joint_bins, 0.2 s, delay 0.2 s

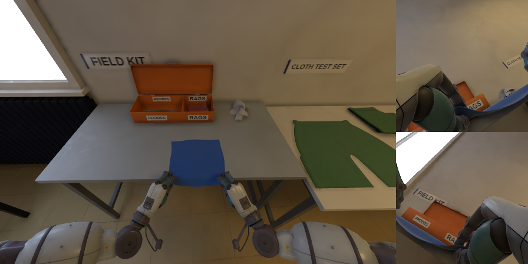R joints 47 60 -87 123 -88 -59 124, 497 -106 832, 79 38 -48, 42 22 88, 0, tips 22 47 152, 30 67 154, 6 69 153. L joints 48 61 -89 123 -87 -61 124, 498 117 834, 80 -36 -47, -43 19 -88, 0, tips 22 -50 152, 30 -69 153, 6 -68 153. Torso joints 481. Base. Head 0 45. Camera 197 0 1446, 71 0 -71, 0 -100 0

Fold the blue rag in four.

128 128 128 128 128 128 128 0 128 128 128 128 128 128 128 128 128 128 128 128 128 128 128 128 8 128 128 128 128 128 128 128 130 128 128 128 128 128 128 128
